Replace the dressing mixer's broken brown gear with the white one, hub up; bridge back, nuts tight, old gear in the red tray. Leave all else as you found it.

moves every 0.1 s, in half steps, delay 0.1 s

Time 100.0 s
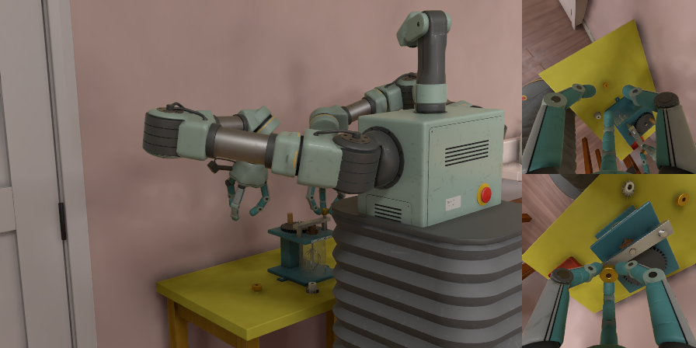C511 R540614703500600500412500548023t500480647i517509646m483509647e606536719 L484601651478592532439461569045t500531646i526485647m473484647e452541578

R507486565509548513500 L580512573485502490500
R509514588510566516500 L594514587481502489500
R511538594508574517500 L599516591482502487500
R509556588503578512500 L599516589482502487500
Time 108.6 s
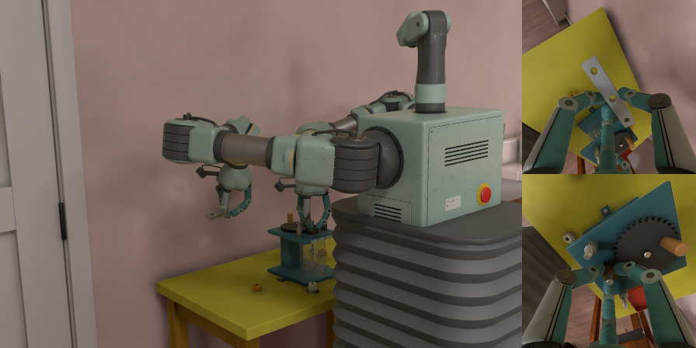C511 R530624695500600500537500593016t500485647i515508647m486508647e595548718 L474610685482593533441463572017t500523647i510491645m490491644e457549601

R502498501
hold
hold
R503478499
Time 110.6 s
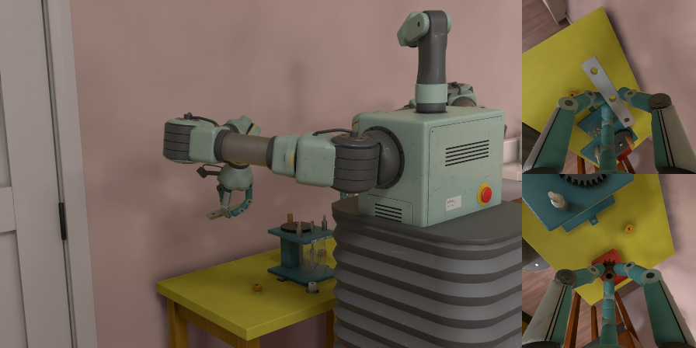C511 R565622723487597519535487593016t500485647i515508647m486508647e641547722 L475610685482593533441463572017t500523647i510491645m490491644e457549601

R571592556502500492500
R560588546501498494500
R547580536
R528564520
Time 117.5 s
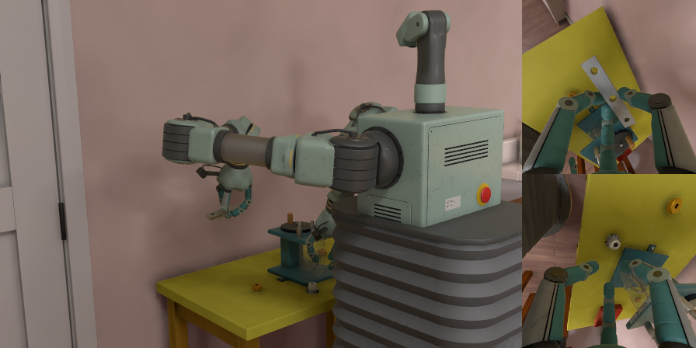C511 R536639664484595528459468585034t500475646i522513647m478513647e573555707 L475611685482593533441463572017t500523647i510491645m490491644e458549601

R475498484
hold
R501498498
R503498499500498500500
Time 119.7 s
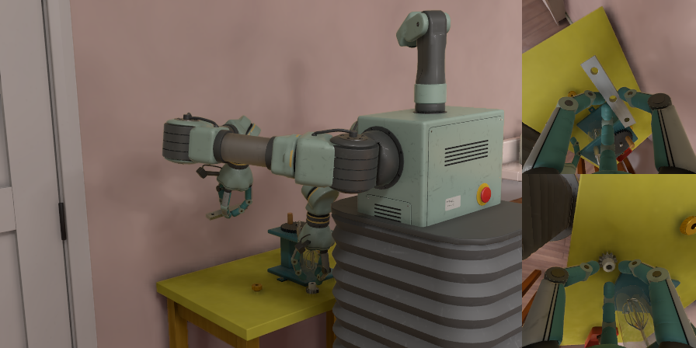C511 R529652667493599513453485587031t500476646i520512647m480512647e574564707 L475611685482593533441463572017t500523647i510491645m490491644e457549601

R502524501496500498500t500501500i499499499m502499499e508528502
Rt500504499i494497498m506497498e504518500
R500500500t500502500i497499500m503498500
Rt500504501i497498501m503498501
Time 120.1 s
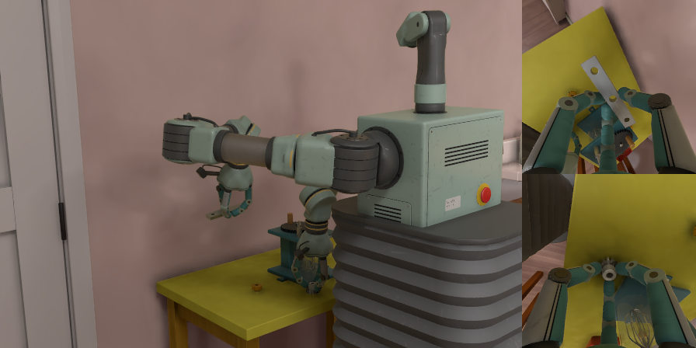C511 R529656667495599511453488587021t500480646i516509646m484509646e575569708 L475610685482593533441463572017t500523647i510491645m490491644e457549601

Rt500503501i498498501m503498501
Rt500504500i496498500m504498500
Rt500502499i497498498m503498498
Rt500505497i493496496m507496496
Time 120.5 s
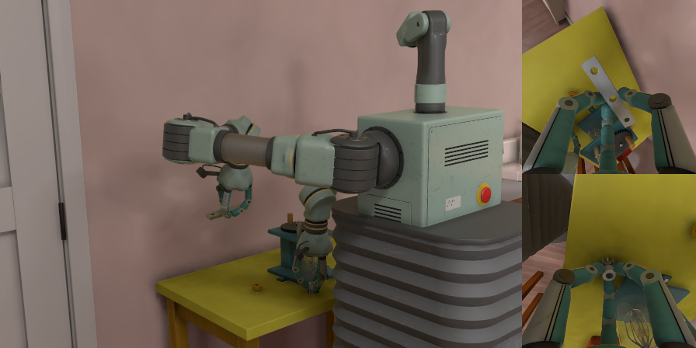C511 R528656667495599511453488587018t500482647i515509647m486508647e575569708 L475610685482593533441463572017t500523647i510491645m490491644e457549601

Rt500508496i489494494m510494494
R503494499t500509496i489494494m510494494
R504476495i490494495
R505452494502498501500
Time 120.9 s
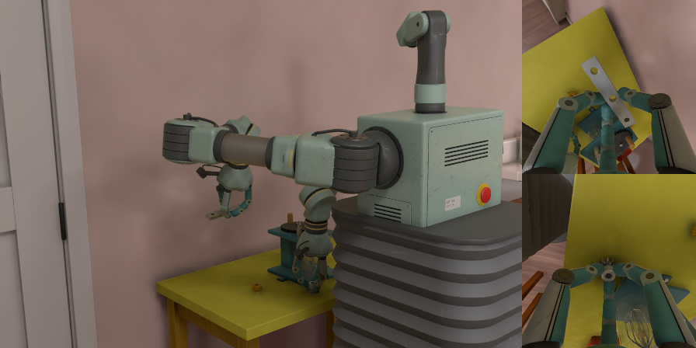C511 R528655667495599511453488587016t500483646i513508646m487507646e575568708 L475611685482593533441463572017t500523647i510491645m490491644e457549601

R506422492
R506396492505496504500
R505376494508494506500
R505364494510492507500
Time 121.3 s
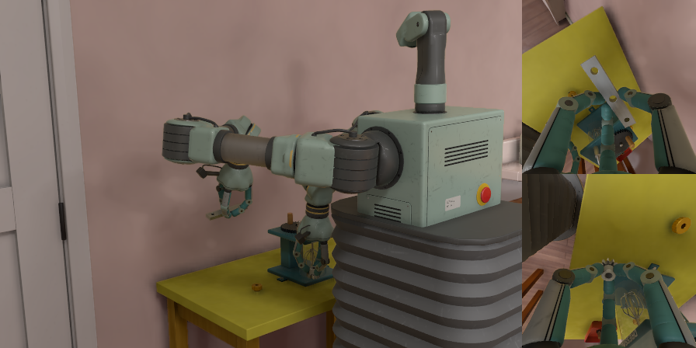C511 R529640666492599513451485586016t500483646i513508646m487507646e575556709 L475611685482593533441463572017t500523647i510491645m490491644e457549601

R504358500511490505500
R506360510511490505500
R505374540507488503500
R508396572501488498500e578434528
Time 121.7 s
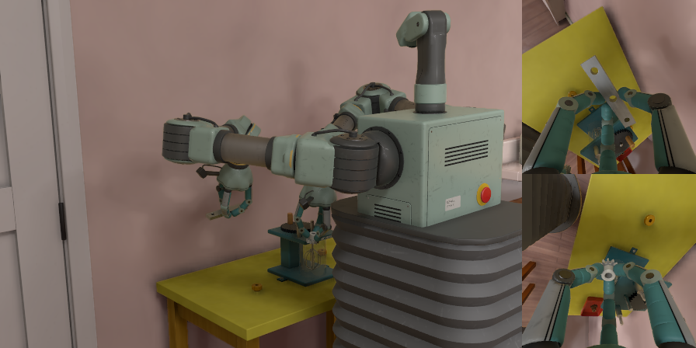C511 R529619667488598518448479582016t500483646i513508646m487507646e577541708 L475610685482593533441463572017t500523647i510491645m490491644e457549601

R506430609494488495500
R506462627488488492500
R506494622486488491500t500509496i491493495m508494496
R507514603489490490500
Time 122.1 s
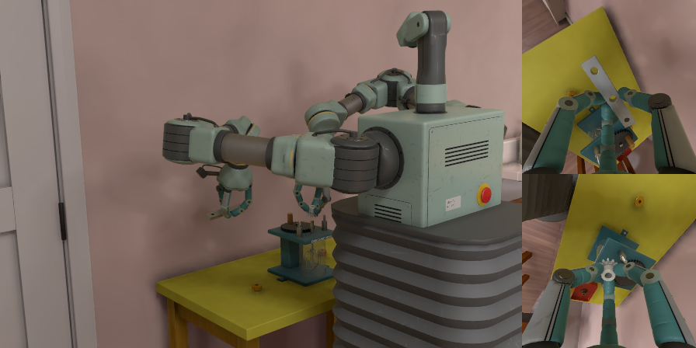C511 R530608687491599512440485579016t500483646i513508646m487507646e594533715 L475611685482593533441463572017t500523647i510491645m490491644e457549601

R503530563
R502534529
R501526507
hold
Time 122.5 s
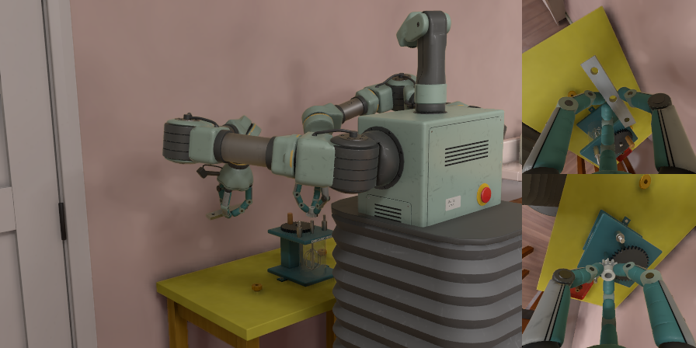C511 R531613696493599509438489578016t500483646i513508646m487507646e598536717 L475611685482593533441463572017t500523647i510491645m490491644e457549601

hold
hold
hold
R501500498495500497500
R501500498490500493500
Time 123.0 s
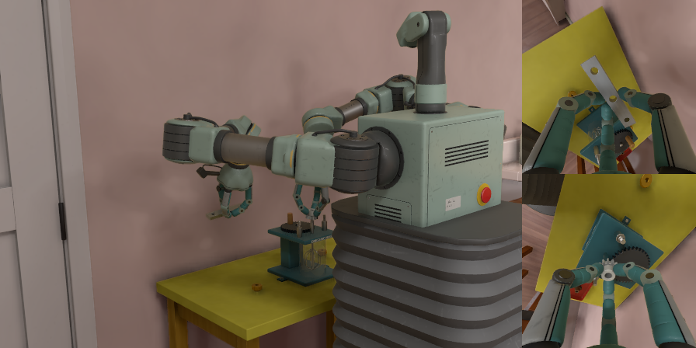C511 R531614696493599509438488578016t500483646i513508646m487507646e597537717 L475610685482593533441463572017t500523647i510491645m490491644e457549601

R501500498485500490500
R501500498485500489500
R501504498
R501506498495500496500
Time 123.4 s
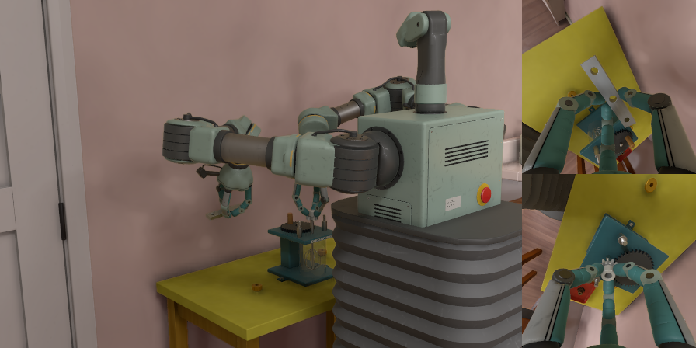C511 R531614696499600501438498578016t500483646i513508646m487507646e597538717 L475611685482593533441463572017t500523647i510491645m490491644e457549601

R501510498498500499500
R501510498
R503510499
R503512499
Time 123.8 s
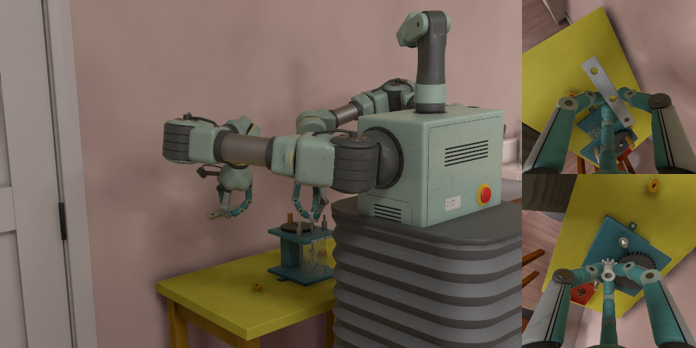C511 R530616695500600500438500578016t500483646i513508646m487507646e596540717 L475611685482593533441463572017t500523647i510491645m490491644e457549601

R503512499
R503512499
R504510497
R504510497
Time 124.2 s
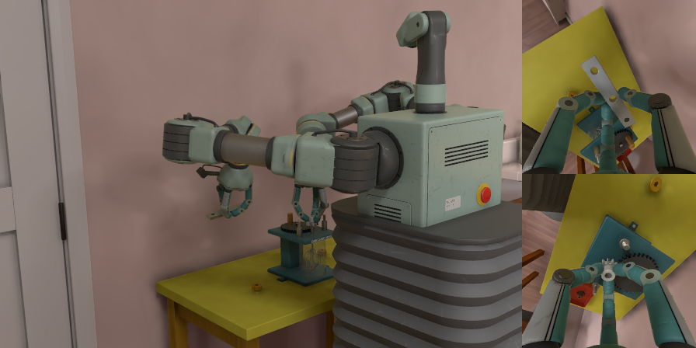C511 R530619696500600500438500578016t500483646i514508646m487507646e595541717 L475611685482593533441463572017t500523647i510491645m490491644e457549601

R503510499
R503510499
R501510498
R502512496
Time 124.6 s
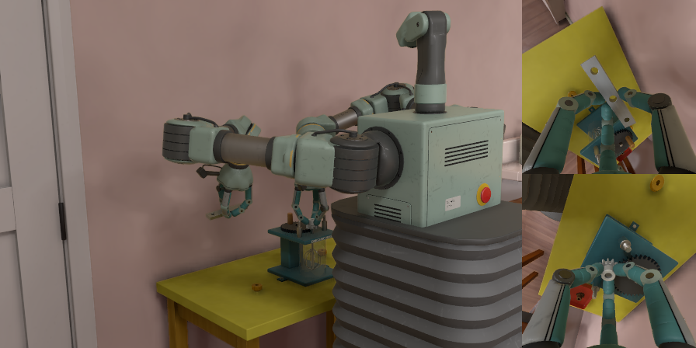C511 R531621696500600500438500578016t500483646i514508646m487507646e595542717 L475611685482593533441463572017t500523647i510491645m490491644e457549601

R501512498
R503512499
R503510499
R504510497
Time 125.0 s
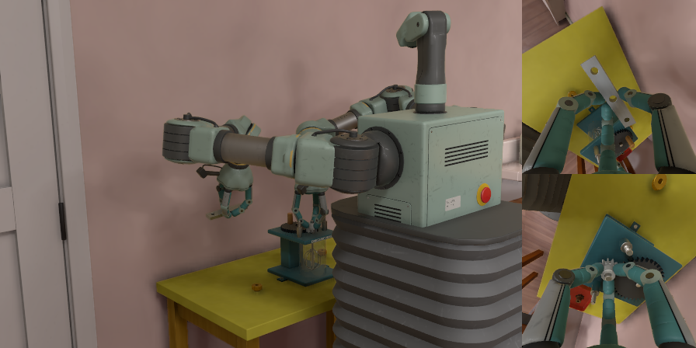C511 R530623696500600500438500578016t500483646i514508646m487507646e595544718 L475611685482593533441463572017t500523647i510491645m490491644e457549601

R502510496
R501510498
hold
R503498499
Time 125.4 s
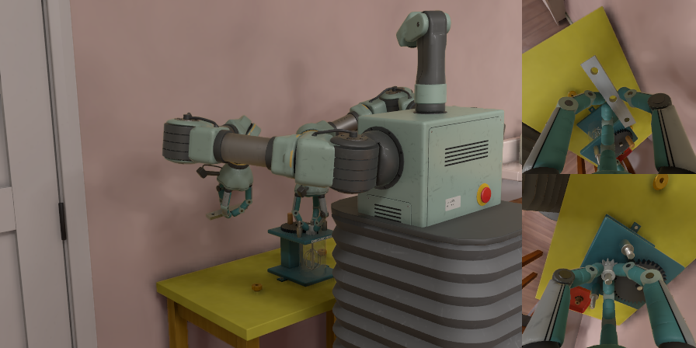C511 R530625695500600500438500578016t500483646i513508646m487507646e595545718 L475610685482593533441463572017t500523647i510491645m490491644e457549601

hold
hold
hold
hold
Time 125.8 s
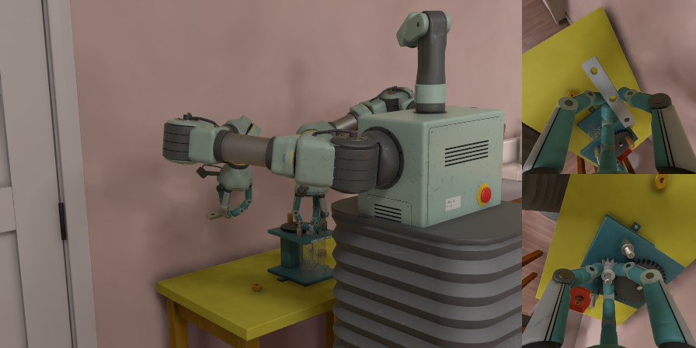C511 R530625696500600500438500578016t500483646i513507646m487507646e595545718 L475611685482593533441463572017t500523647i510491645m490491644e457549601

hold
Rt500507497i494495497m505496498
Rt500502499i498499499m502499499
Rt500499500i501500500m499500500
Rt500498500i502501500m498501500
Rt500497500i503502500m497502500
R503494499t500500499i500500499m500500499
R503478499t500495500i505503500m494503500
R503458499t500493500i507504500m491505500
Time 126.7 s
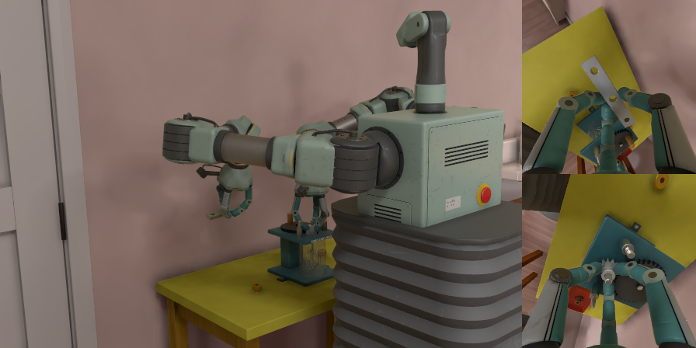C511 R531624696500600500438500578021t500480646i516509646m485508646e595545718 L475611685482593533441463572017t500523647i510491645m490491644e457549601

R503438499501502503500i507505501m492505501
R504426506503506504500t500496500i505503501 L505496498
R511424527511516514500 L521496501496500498500
R518428555517530526500 L546496506493500497500
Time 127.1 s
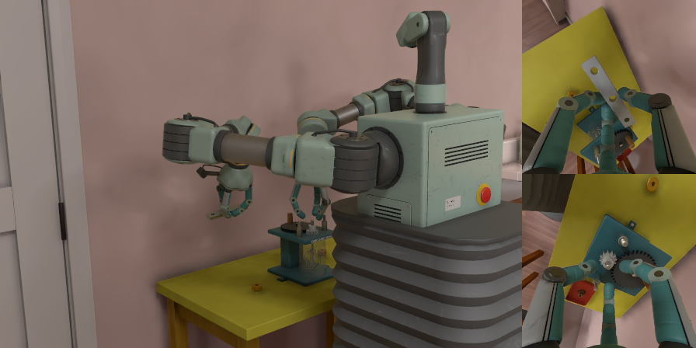C511 R531614696498600501439498579038t500473646i523513646m477513646e596540717 L475610685482593533441463572017t500523647i510491645m490491644e457549601

R526446585518542528500 L580494514487500494500
R531470608513552524500 L610494519483500490500
R531512612501556512500 L627494522479500488500
R527550606492558503500 L631496522477500487500
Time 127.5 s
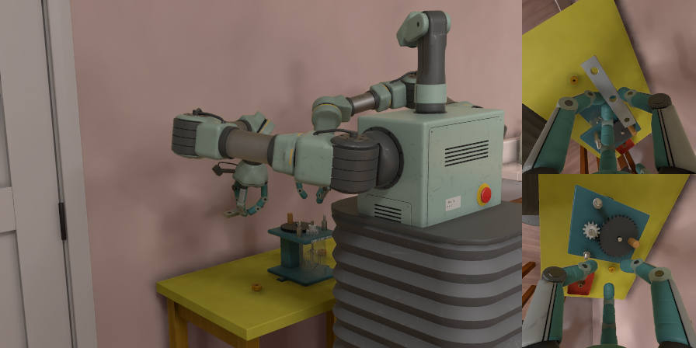C511 R534606711485598512462483591038t500472646i524514647m477513646e609535720 L489610687486596526440471575017t500523647i510491645m490491644e462547609

R520580594486558496500 L629494521477500487500
R518594584486558493500 L629494521479500488500
R517600577485558490500 L630494520479500488500
R519600573485556490500 L628496519479500488500
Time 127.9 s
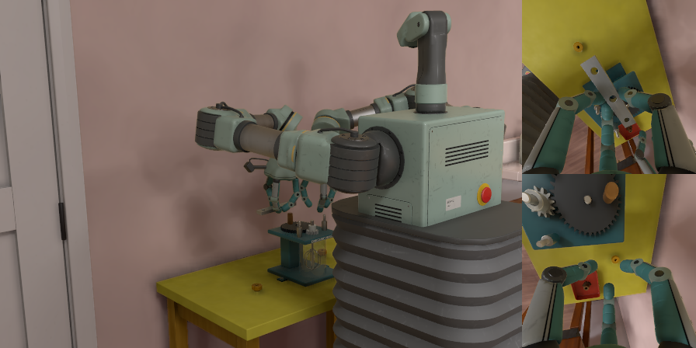C511 R539622730492599507500493600038t500472646i524514647m477513646e612547722 L514610691494599511438487578017t500523647i510491645m490491644e476546628

R517594568486552491500 L617504515481500489500
R516584561490546493500 L596516512485500490500
R510564545492536494500 L561526507490500493500
R505544531496524494500 L528530502
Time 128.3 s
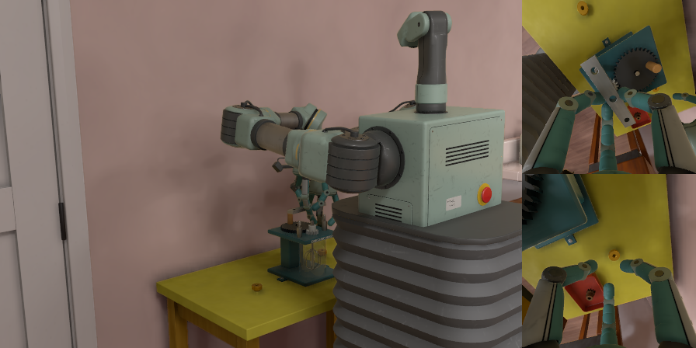C511 R542638741498600501528500596038t500472646i524514647m477513646e608558722 L532612694499600501438499578017t500524647i510491645m490491644e488548638

R502522514499514497500 L508522497
R501508503501506498500
hold
hold
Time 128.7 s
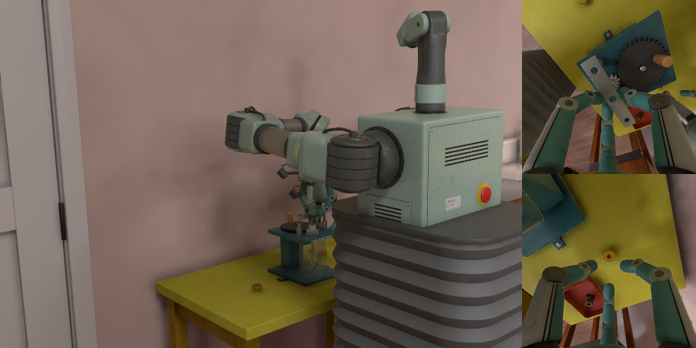C511 R542641743500600500534500594038t500472646i524514647m477513646e606560722 L533615694500600500438500578017t500524647i510491645m490491644e489550639

hold
R501496498
hold
L495498496
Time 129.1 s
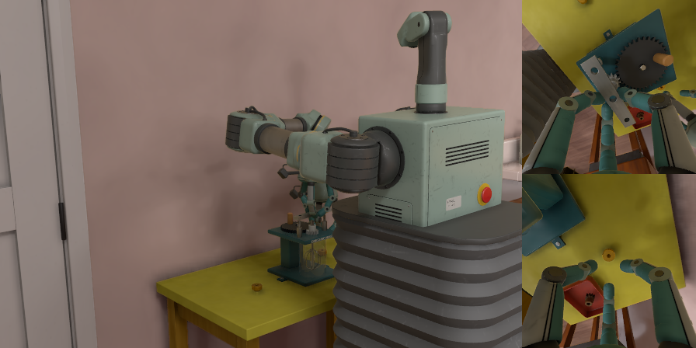C511 R542641743500600500534500594038t500472646i524514647m477513646e606560722 L533615694500600500438500578017t500524647i510491645m490491644e489550639

hold
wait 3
L497498496
L497500496500498500500
L497502496
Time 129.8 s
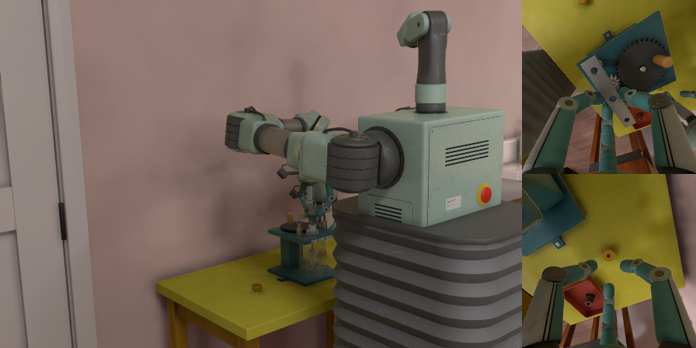C511 R542641743500600500534500594038t500472646i524514647m477513646e606560722 L533615694500600500438500578017t500524647i510491645m490491644e488550639

L499506497
L499510497
L501512498
L502512496
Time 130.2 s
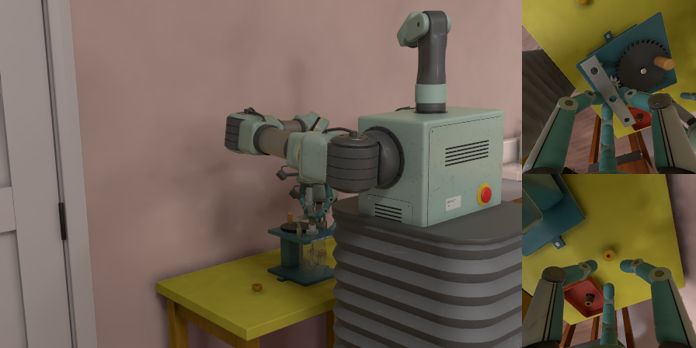C511 R542641743500600500534500594038t500472646i524514647m477513646e606560722 L532617694500600500437500578017t500524647i510491645m490491644e488551639

L500510496
L500510496
L499510497
L499512497
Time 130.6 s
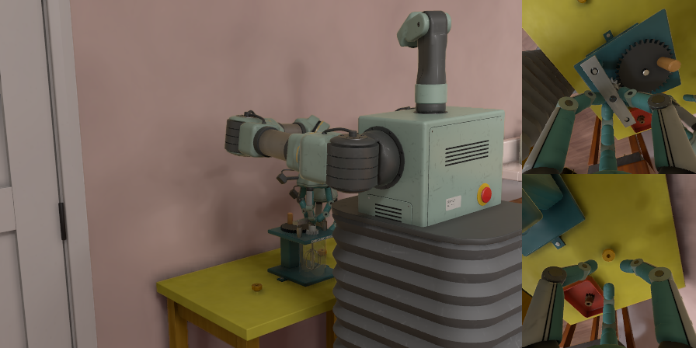C511 R542641743500600500534500594038t500472646i524514647m477513646e606560722 L532620694500600500437500578017t500524647i509491645m491491644e488553639

L499510497
L500510496
L500510496
L500510496
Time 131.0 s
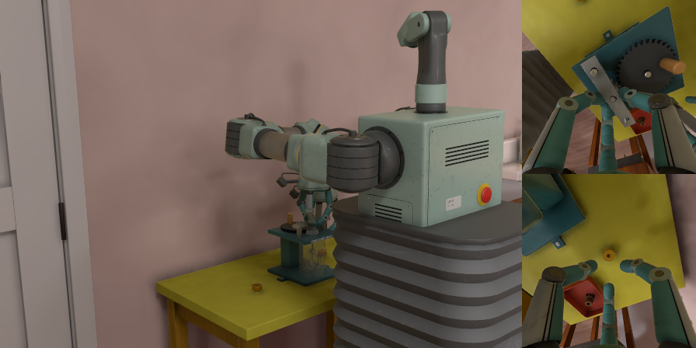C511 R542641743500600500534500594038t500472646i524514647m477513646e606560722 L532621694500600500437500578017t500523647i509491645m491491644e488554639

hold
L499498497
hold
hold
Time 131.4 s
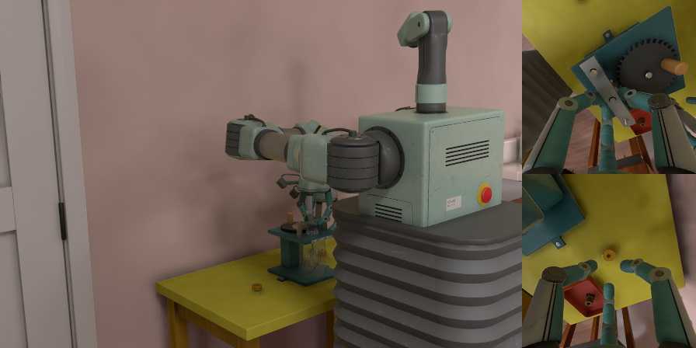C511 R542641743500600500534500594038t500472646i524514647m477513646e606560722 L532622694500600500437500578016t500523646i509491644m491491644e488554639

L500498496
hold
hold
R502498496
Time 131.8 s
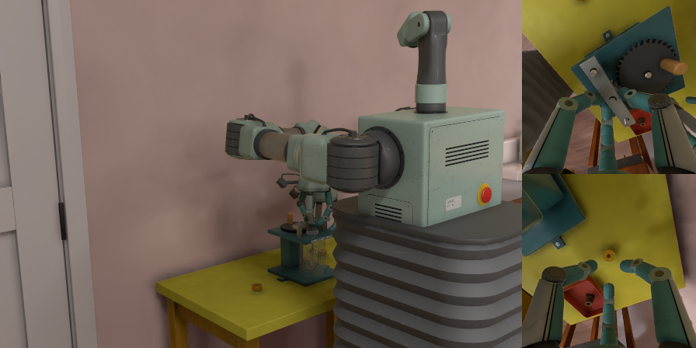C511 R542641743500600500534500594038t500472646i524514647m477513646e606560722 L532622694500600500437500578016t500523646i509491644m491491644e488554639

R500512496
R500530496
R498550495
R498562495
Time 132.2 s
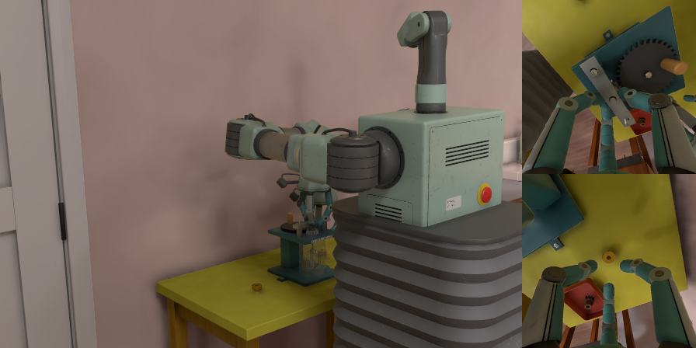C511 R542644743500600500534500594038t500472646i524514647m477513646e606561721 L532622694500600500437500578016t500523646i509491644m491491644e488554639

R500560496
R500552496t500504500i496498500m503498500 Lt500493498i497505498m504505498
R501538498t500505500m504498500 Lt500498499i499502499m501502499
R500530496t500501500i498499500m502499500 Lt500501500i501500500m499500500
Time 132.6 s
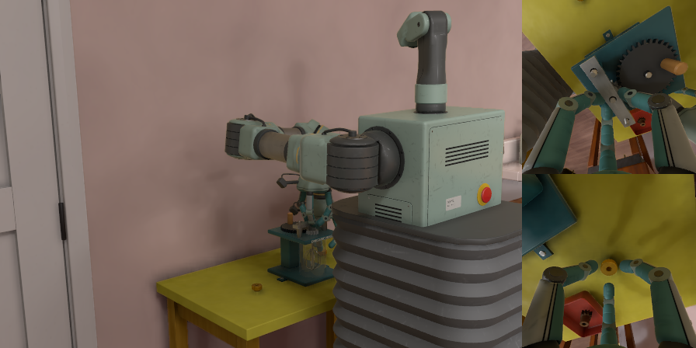C511 R542655743500600500534500594035t500474646i522513647m478513647e604568720 L532622694500600500437500578017t500523646i509491644m491491645e488554639

R501518498t500504499i494496498m506497498 Lt500502500i502499500m498499500
Rt500501499i498499499m502499499 Lt500503500i503498500m497498500
Rt500505499i494497498m505497498 Lt500504500i504498500m496498500
R500496496t500503501i497499501m502499501 Lt500508500i513495501m488495501
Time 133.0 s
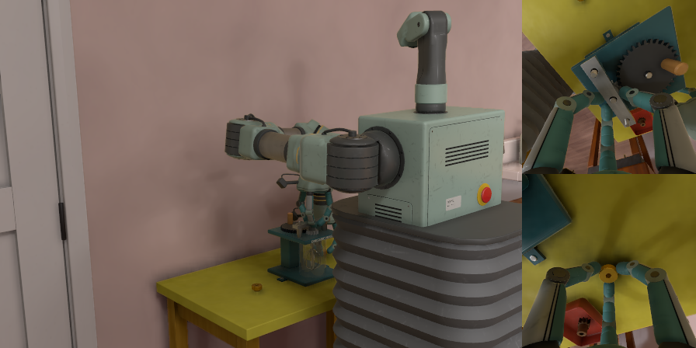C511 R542658743500600500534500594027t500478646i518510646m482510645e603571720 L532622694500600500437500578022t500526647i511490644m489489645e488554639

Lt500504500i513496502m488496502
Rt500500499i499499500m501500500 Lt500501500m490497502
Rt500503498i495496497m506497497 Lt500498500i506498501m494499501
Rt500506496i491494494m510495494
